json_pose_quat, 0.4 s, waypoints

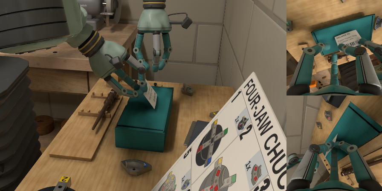R 537 -34 115, 68 8 -73, -73 13 -67, 0, tips 0 -8 146, 5 4 146, -6 4 146. L 577 61 144, 1 -19 -98, 8 -98 19, 25, tips 0 21 146, 18 -11 147, -18 -10 147. Camera 519 -728 430, 3 90 -43, 100 -3 2
{"right": {"position": [0.537, -0.034, 0.115], "rotation": [0.301, -0.622, 0.691, -0.215], "gripper": 0.000, "thumb": [0.000, -0.008, 0.146], "index": [0.005, 0.004, 0.146], "middle": [-0.006, 0.004, 0.146]}, "left": {"position": [0.577, 0.061, 0.144], "rotation": [0.094, 0.995, 0.043, 0.002], "gripper": 0.025, "thumb": [0.000, 0.021, 0.146], "index": [0.018, -0.011, 0.147], "middle": [-0.018, -0.010, 0.147]}}

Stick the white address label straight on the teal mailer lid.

{"right": {"position": [0.534, -0.031, 0.094], "rotation": [0.227, -0.643, 0.677, -0.277], "thumb": [0.000, 0.000, 0.142], "index": [-0.005, -0.003, 0.139], "middle": [0.004, -0.002, 0.140]}, "left": {"position": [0.574, 0.054, 0.118], "rotation": [0.043, 0.977, 0.211, 0.008], "gripper": 0.026, "index": [0.018, -0.010, 0.147], "middle": [-0.017, -0.010, 0.147]}}
